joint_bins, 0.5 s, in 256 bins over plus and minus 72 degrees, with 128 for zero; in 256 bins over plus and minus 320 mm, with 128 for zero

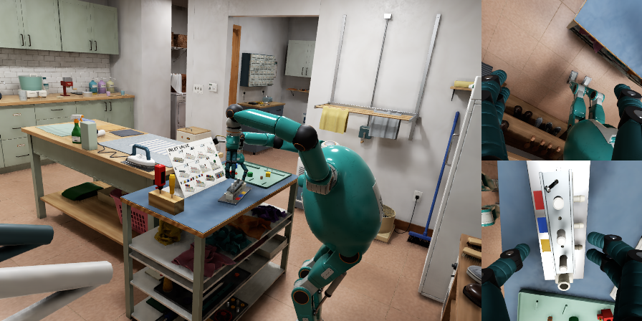R joints 105 36 -63 76 87 -99 60, 554 -38 944, 0 0 -100, 100 4 0, 70, tips 0 -49 145, 12 39 147, -12 39 147. L joints 22 135 7 90 -45 95 -58, 398 425 1156, 0 0 -100, 35 -94 1, 126, tips 0 75 145, 12 -74 147, -12 -74 147. Torso joints 425. Base. Camera -93 1633 1597, 33 -90 -29, -93 -37 7

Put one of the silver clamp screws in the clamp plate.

128 128 128 128 128 128 128 110 128 131 128 128 126 128 128 126 128 128 128 128 128 128 128 128 255 128 128 128 128 128 128 128 128 128 128 128 128 128
